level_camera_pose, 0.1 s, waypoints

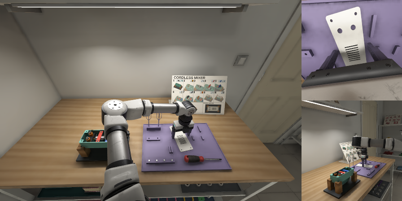R 190 608 447, 0 100 -1, 98 0 21, 92. Base. Camera 637, 0 60 80, 100 0 0
R547652362500600499598500521092 B500500500

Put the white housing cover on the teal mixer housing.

R547654362500600500598500520092
